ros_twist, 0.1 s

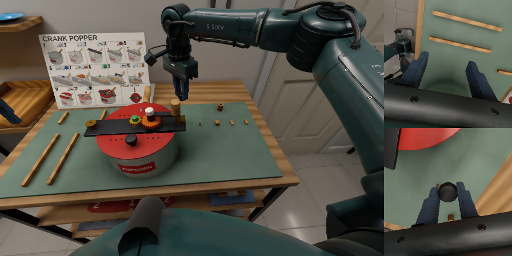R 559 -87 999, -1 0 -100, 88 47 0, 27. L 456 352 1034, 0 -1 -100, 99 -15 0, 60. Base. Head -13 46. Camera 108 -18 1302, 68 -16 -72, -23 -97 0

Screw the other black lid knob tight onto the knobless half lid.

right_twist: {linear: {x: -0.015, y: 0.151, z: 0.054}, angular: {x: -0.02, y: 0.00, z: 1.77}}
right_gripper: {position: 0.001}
left_twist: {linear: {x: 0.000, y: 0.000, z: 0.000}, angular: {x: 0.00, y: 0.00, z: 0.00}}
left_gripper: {position: 0.060}
cmd_vel: {linear: {x: 0.000, y: 0.000}, angular: {z: 0.00}}
head: {pan: 0.00, tilt: 0.00}
